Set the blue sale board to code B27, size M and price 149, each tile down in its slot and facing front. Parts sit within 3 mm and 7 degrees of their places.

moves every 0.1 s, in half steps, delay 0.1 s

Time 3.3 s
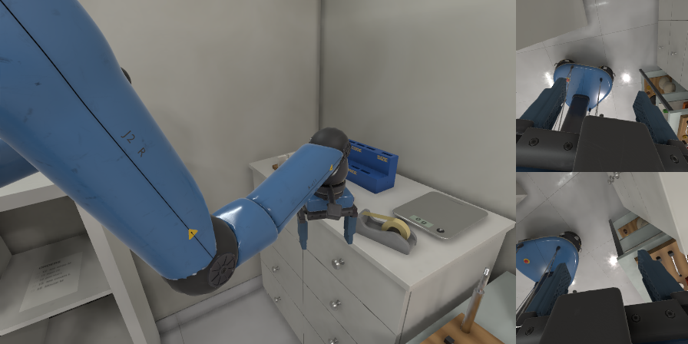C525 R530605375500600500600500509094e476556317 L418570406500600500600500509094e380536341

hold
R489498496
R475496490
R450492480
R425490471
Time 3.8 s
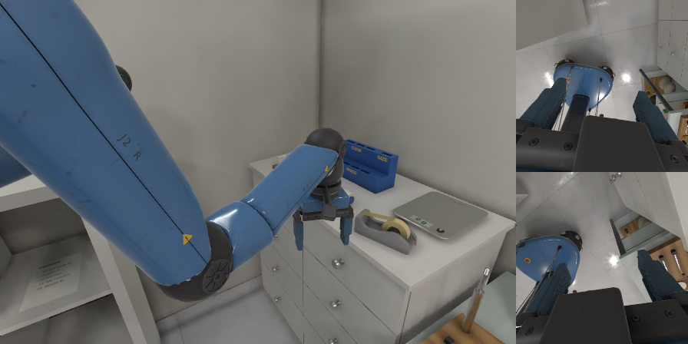C525 R524604373500600500600500509094e472558314 L419570407500600500600500509094e380536341

R408488464
R403488464
R405488463 L499498498
R405488463
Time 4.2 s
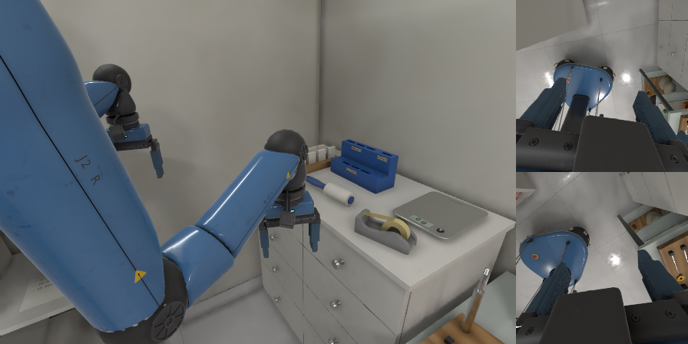C525 R504601366501600500600499509094e460561301 L418570406500600500600500509094e380535341

R405488463
R405490463
R406490464
R406488464
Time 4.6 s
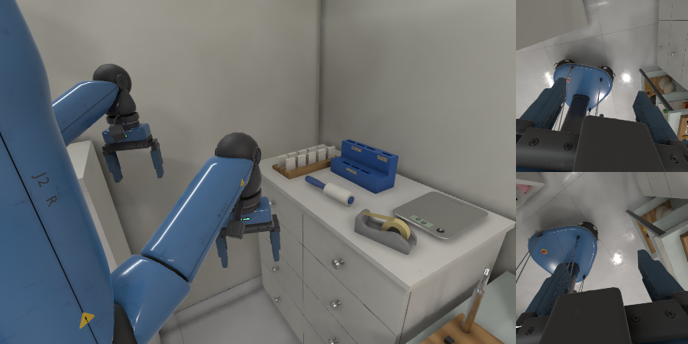C525 R483599358501600500600499509094e452561286 L418570406500600500600500509094e380536341

R422490470
R444494479
R470498490
R489500496
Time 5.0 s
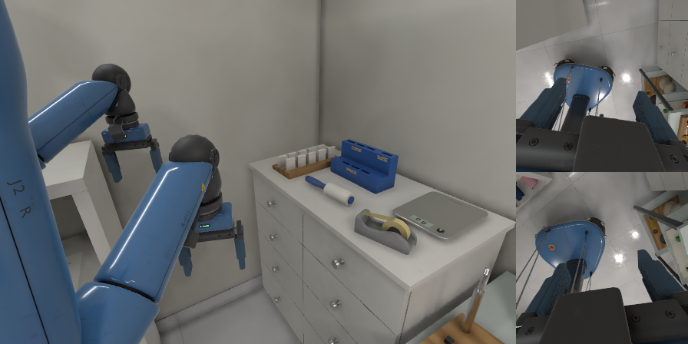C525 R470597352501600500600499509094e452559278 L418570406500600500600500509094e380536341

R498500501
hold
hold
B501500499
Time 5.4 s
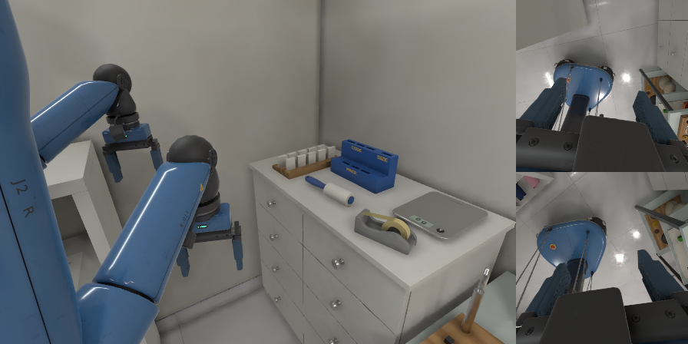C525 R470597353500600500600500509094e452559278 L418570406500600500600500509094e380536341

B503499495
B507499489
B511498484
B514498479
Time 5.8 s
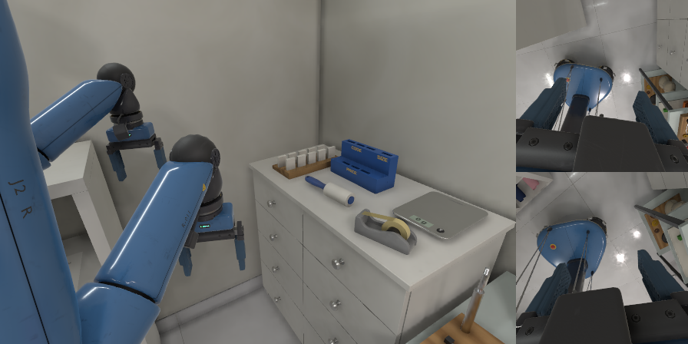C525 R472597353500600500600500506094e452559279 L423570408500600500600500505094e383536344

B517497474
B521496469
B524495465
B526495461
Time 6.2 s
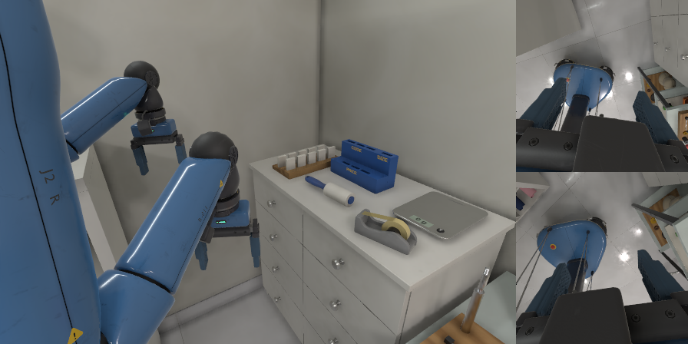C525 R481597356500600500600500496094e454559284 L436570415500600500600500496094e391536355

B528495457
B530494454
B533493451
B535493448
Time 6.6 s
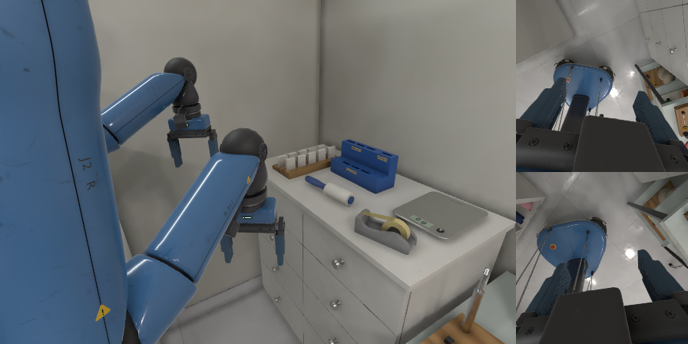C525 R494597357500600500598500482094e457559290 L458570423500600500598500482094e404536369

B536493445
B537492444
B538492443
B538492443
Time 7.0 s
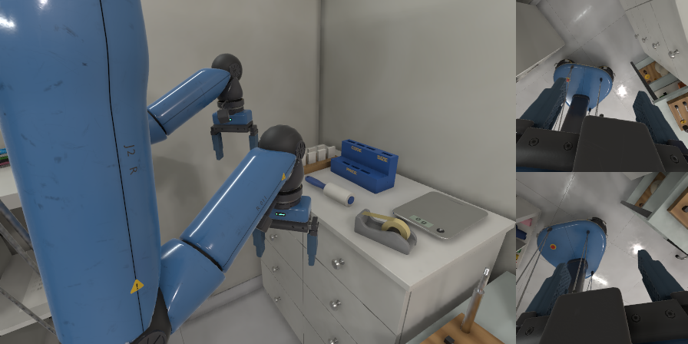C525 R508597358500600500595500468094e461559295 L483570428500600500595500468094e419536381

B538492442
B538492442
B537492443
B537492444
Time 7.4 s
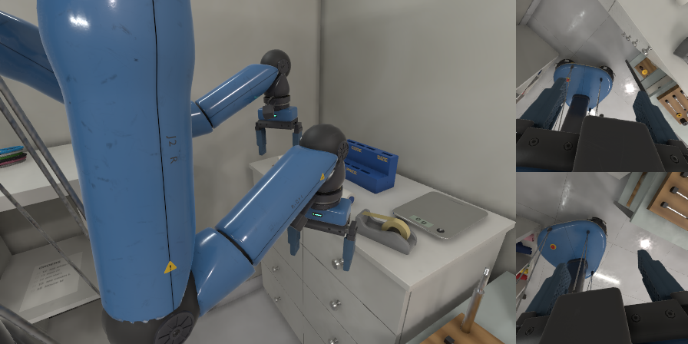C525 R527597354500600500586500449094e469559303 L516570428500600500586500449094e447536396

B536492446
B534493448
B532493451
B531494454
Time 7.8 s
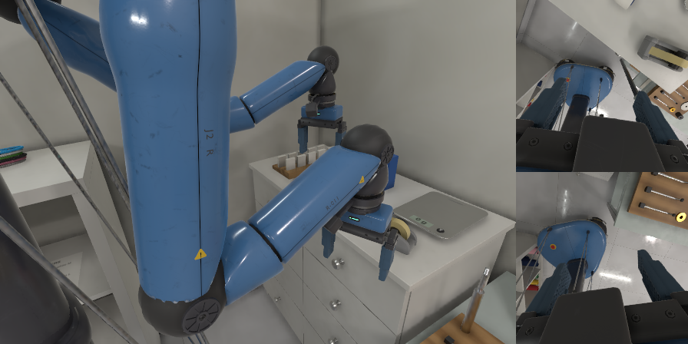C525 R541597349500600500577500436094e475559308 L542570423500600500577500436094e469536403

B529495457
B526495461
B523495465
B520496469
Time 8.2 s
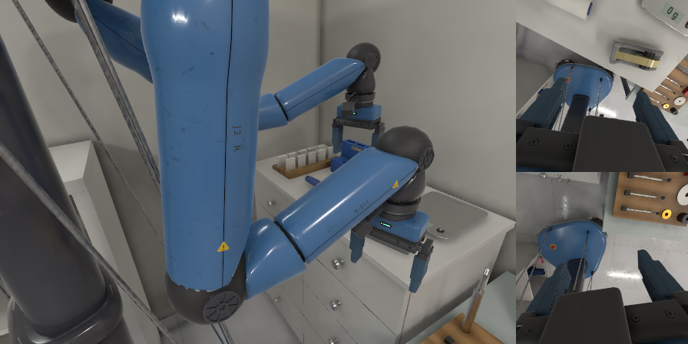C525 R551597343500600500569500427094e481559311 L562570417500600500568500427094e486536406

B517497474
B514498479
B510498484
B507499490
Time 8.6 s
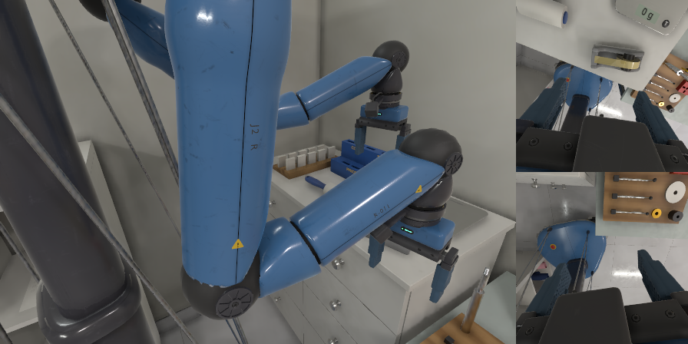C525 R557597339500600500563500423094e484559312 L572570412500600500563500423094e496536406

B503500495
B503502495
B507506489
B515511479
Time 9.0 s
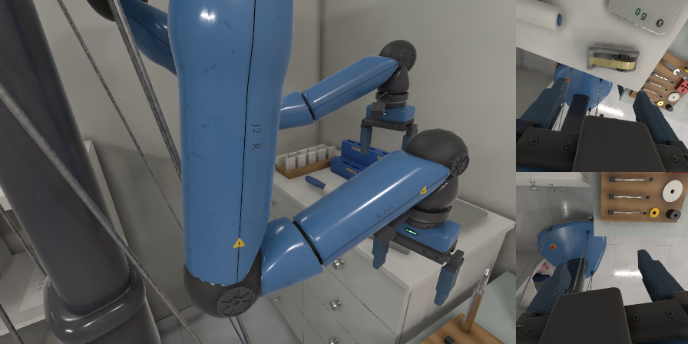C525 R557597338500600500562500421094e485559313 L574570411500600500561500421094e498536407

B522516469
B527520461
B531523455
B534524452
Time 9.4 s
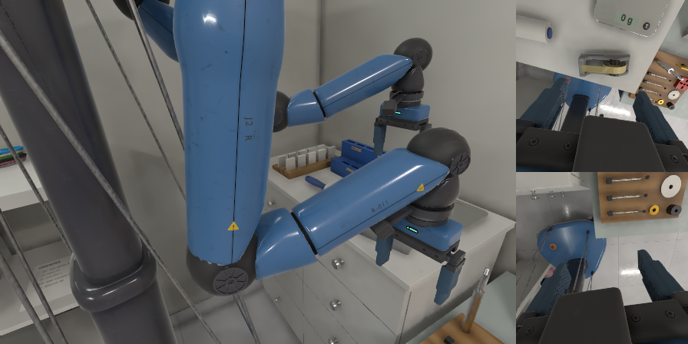C525 R559597341500600500552500415094e484559323 L585570410500600500552500415094e509536415

B534524451
B532523453
B528521458
B523518465
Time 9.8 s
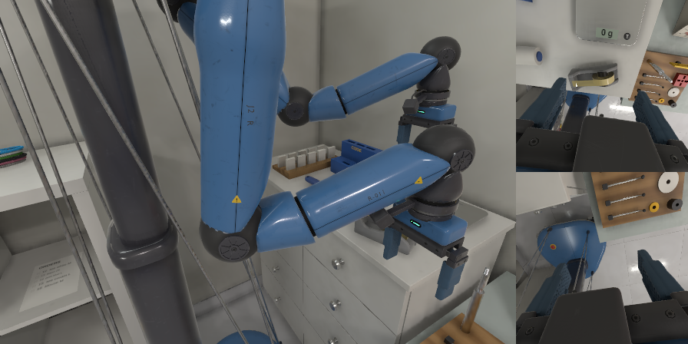C525 R562597342500600500541500409094e485559333 L596570408500600500541500409094e520536422

B517513474
B511508484
hold
hold
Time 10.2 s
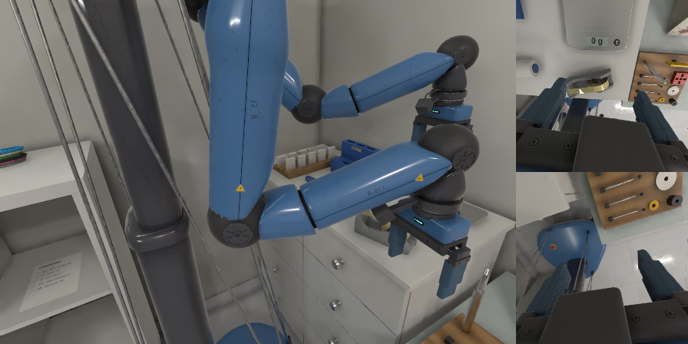C525 R564597343500600500534500406094e486559340 L603570407499600500534500406094e529536426

hold
hold
hold
hold
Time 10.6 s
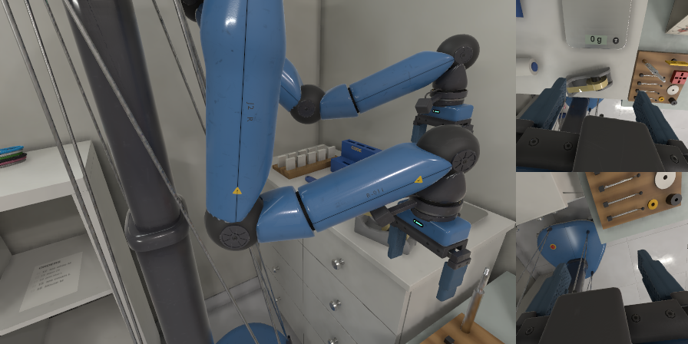C525 R563597342500600500535500406094e486559340 L602570406500600500534500406094e528536426

hold
hold
hold
hold
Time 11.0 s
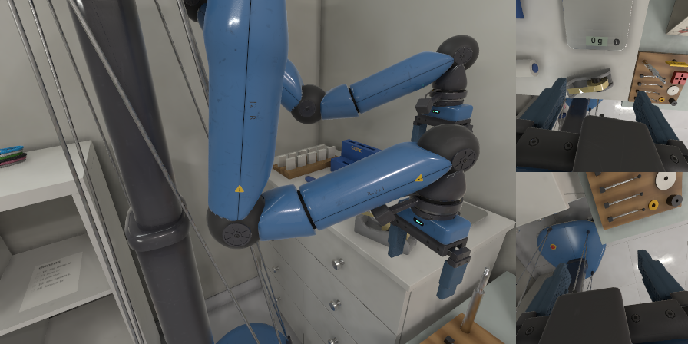C525 R564597343500600500535500406094e486559340 L602570406500600500534500406094e528536426

E510501
E534504
E567509
E599513
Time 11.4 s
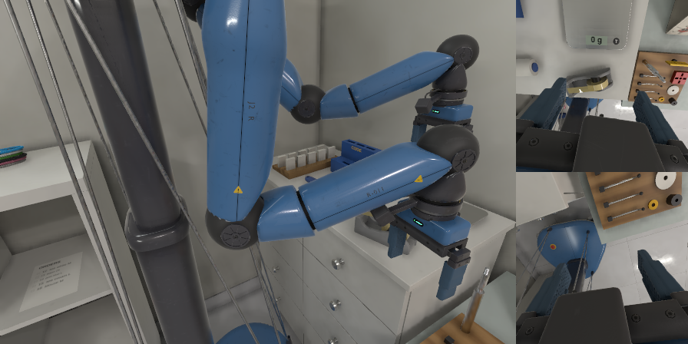C525 R563597343500600500535500406094e486559340 L602570406500600500534500406094e528536426

E625516
E640518
E642518
E631517
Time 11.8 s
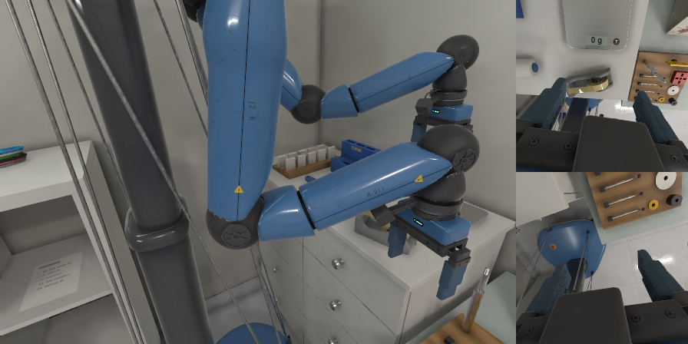C525 R563597342500600500535500406094e486559340 L602570406500600500534500406094e528536426

E609514
E577510
hold
hold
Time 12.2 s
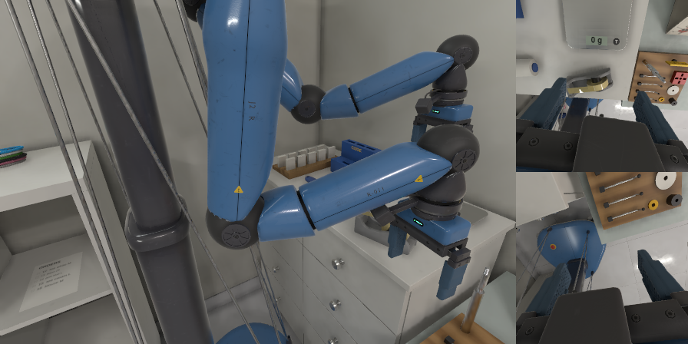C525 R563597343500600500535500406094e486559340 L602570406500600500534500406094e528536426

hold
hold
hold
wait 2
L492504516498504491460
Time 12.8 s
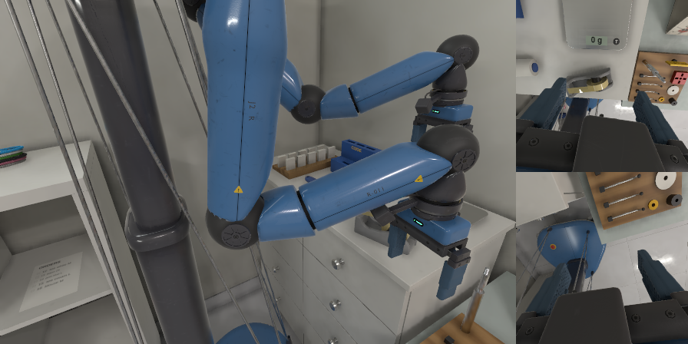C525 R563597343500600500535500406094e486559340 L602570406500600500534500406094e528536426

L483508533498510484460
L470512559501514484460
L460514579505520486500
L454520588505522491460
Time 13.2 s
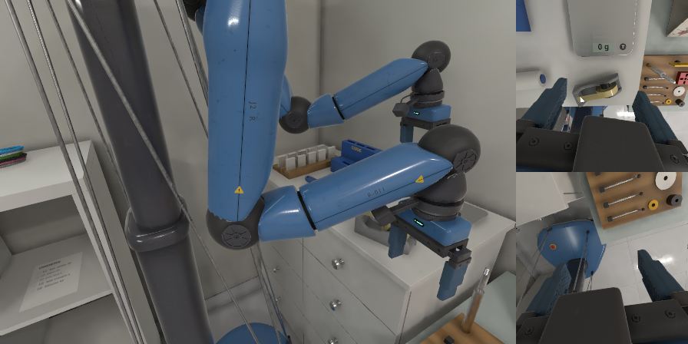C525 R563597342500600500535500406094e486559340 L596573418511599499523497403078e517546432

L454522588505524494460
L456520587505524496500
L456520587504524499500
L454520588503524500500
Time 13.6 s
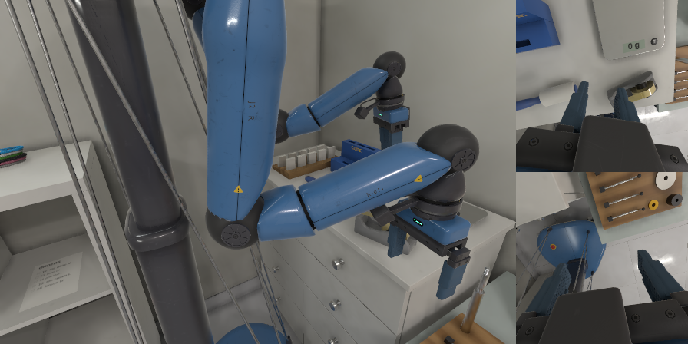C525 R563597343500600500535500406094e486559340 L587577435515599500507499400038e508552439

L454520588502524499500
L454520588502522496500
L453520587501522494500
L455518585499524493500
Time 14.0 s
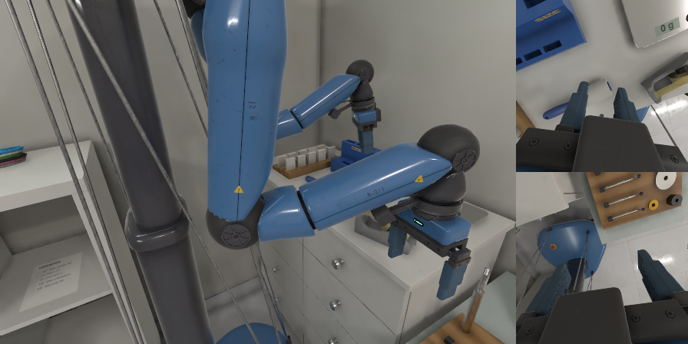C525 R563597343500600500535500406094e486559340 L576582457518598497487499401038e494557447

L456518587500524490500
L455520585500524490500
L453520587498524491500
L453520587498524491500
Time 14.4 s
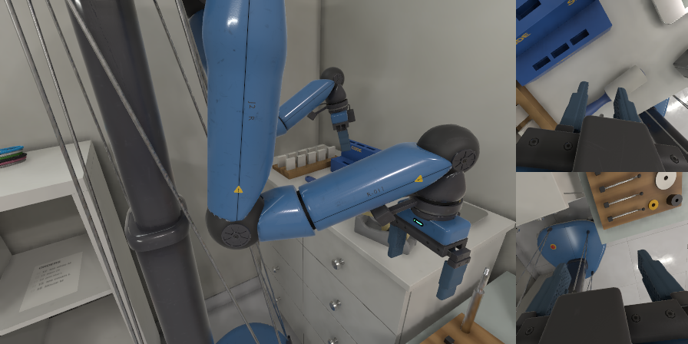C525 R563597343500600500535500406094e486559340 L566586477524597491468499405038e485559450

L455520585498524491500
L455520585498524494500
L453518587498524494500
L455518585497524492500
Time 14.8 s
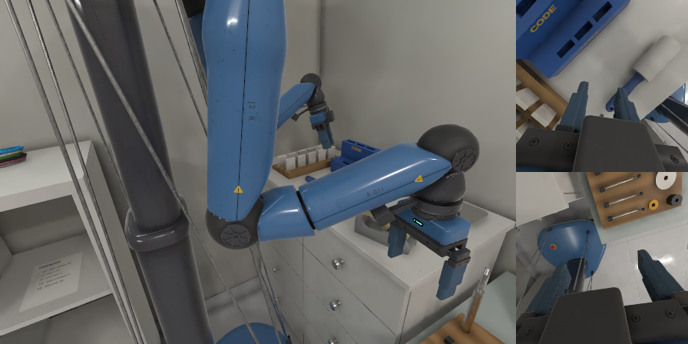C525 R563597343500600500535500406094e486559340 L556590496528595484451500413038e482559455

L455518585497524492500
L452520585495524494500
L452518585495524494500
L454518584495522494500
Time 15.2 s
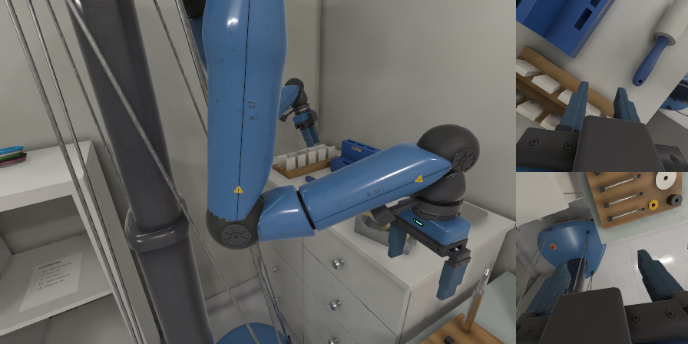C525 R563597343500600500535500406094e486559340 L546595515530592475436500423038e484557466

L457518579495522494500
L465512560498516497500
L478506540499510498500
L489504519500506500500
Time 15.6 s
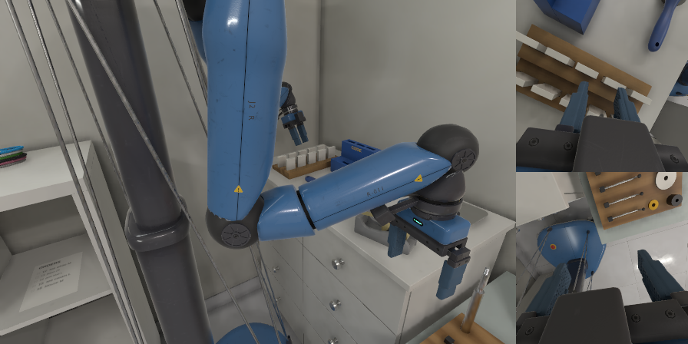C525 R563597343500600500535500406094e486559340 L538598529529590468427499432038e485552477

hold
hold
hold
L502502499503490500500
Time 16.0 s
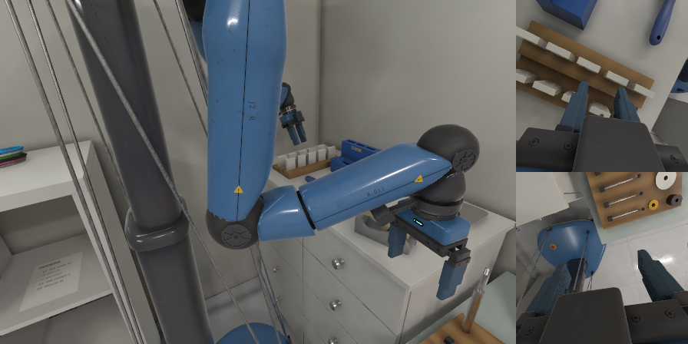C525 R563597342500600500535500406094e486559340 L538598529529590468426500433038e485552477

L500504497505478504500
L499508493509464511500
L501510492509450515500
L501512489511442517500
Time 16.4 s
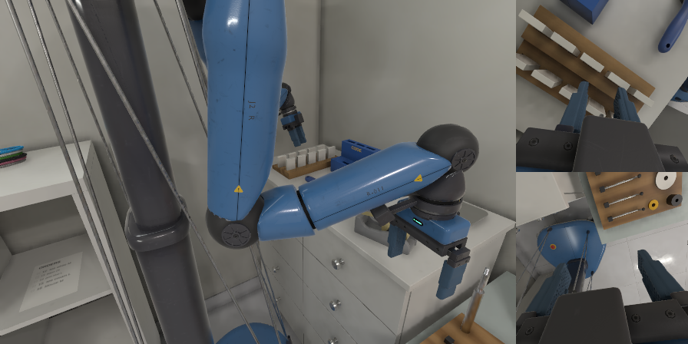C525 R563597343500600500535500406094e486559340 L538599529529593478442499419038e483554472

L500512487509440518500
L499512486507440519500
L497512487505440519500
L496512485500440520500
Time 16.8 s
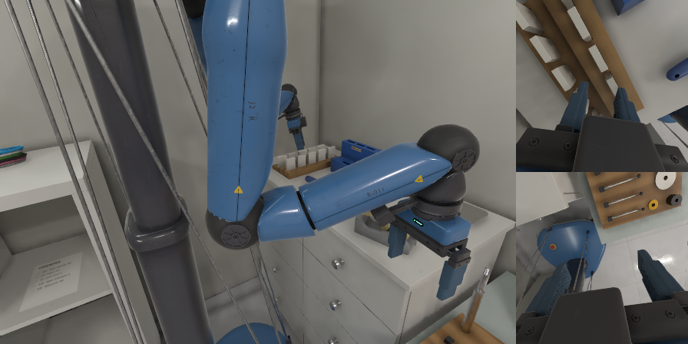C525 R563597342500600500535500406094e486559340 L538602525520598498490500400038e481558462

L498512484499440521500
L497512482497442520500
L497510482496446518500
L497508487495458514500
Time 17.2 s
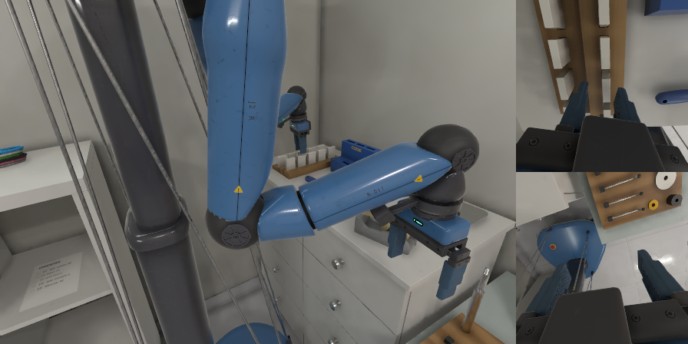C525 R563597343500600500535500406094e486559340 L537605522504600502534500406038e483558460

L498504491496472508500
L499502496
L500500500498496501500
hold
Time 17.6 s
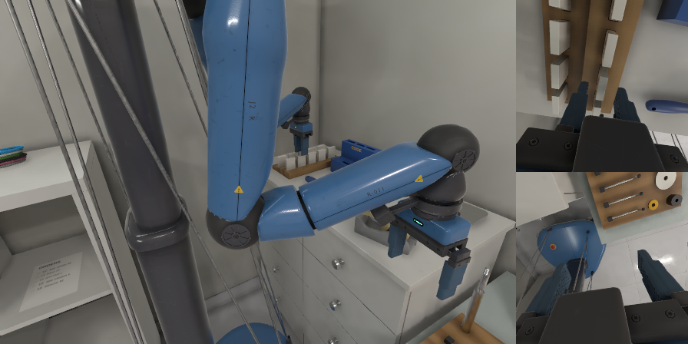C525 R563597343500600500535500406094e486559340 L537606520500600500546500411038e484558461

hold
L499514498
L500526500
L500532500
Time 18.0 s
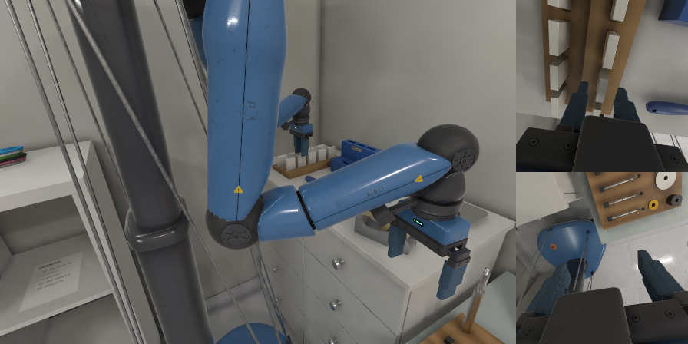C525 R563597343500600500535500406094e486559340 L537609520500600500546500411038e484558461

L500528500500502500463
L499518498
hold
hold
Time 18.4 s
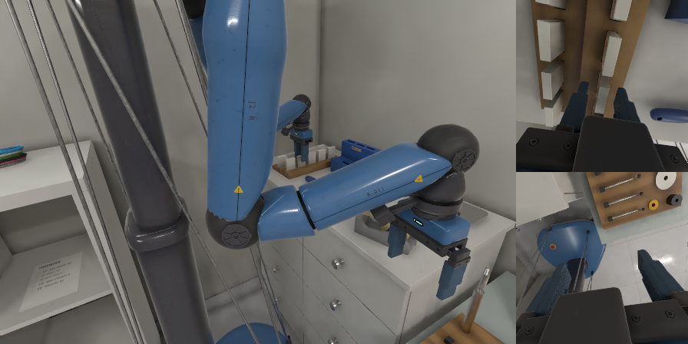C525 R563597343500600500535500406094e486559340 L537613520500600500545500411037e484558461

hold
hold
hold
hold
L500496500
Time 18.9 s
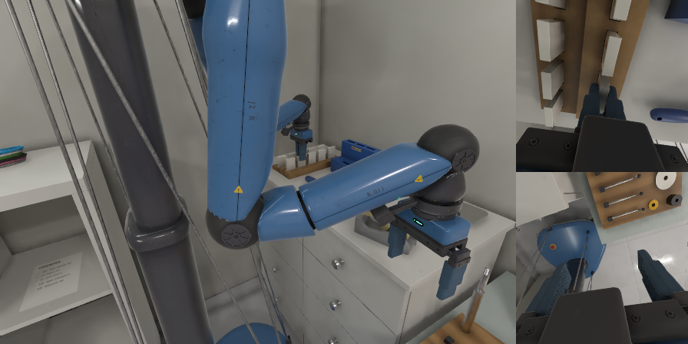C525 R563597343500600500535500406094e486559340 L537613520500600500545500411011e484558461

L500482500
L501464502
L504436499
L510414497500498500500
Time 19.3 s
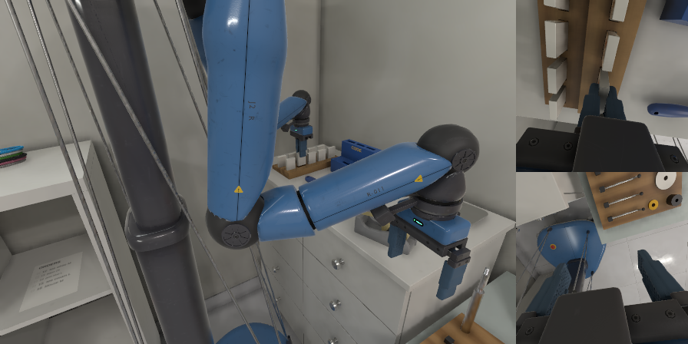C525 R563597343500600500535500406094e486559340 L537605520500600500545500411011e484557461

L525416493502496499500
L540430489503490498500
L540452489504470495500
L531474491501448494500
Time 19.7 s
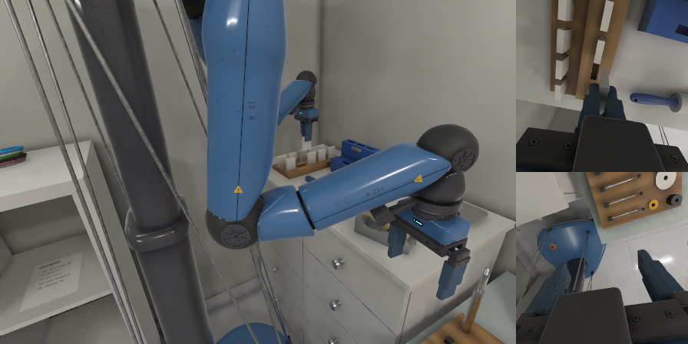C525 R563597343500600500535500406094e486559340 L544589518502600503556501417011e489556464

L529484492501438494500
L532486493499438496500
L541486491498438494500
L551484491496438495500
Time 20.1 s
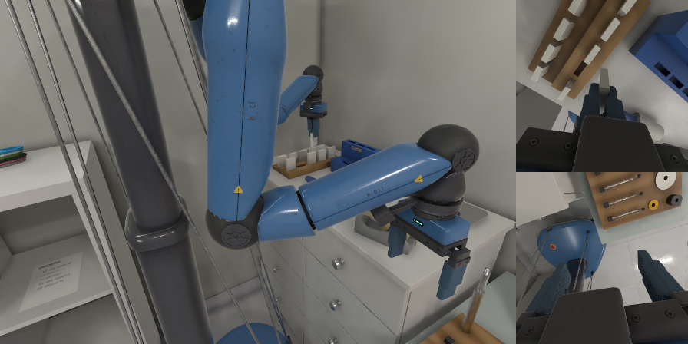C525 R563597343500600500535500406094e486559340 L552586517504600504588498452011e493554465

L553484490498438497500
L553484490498438497500
L548486491496438498500
L544488491496436498500
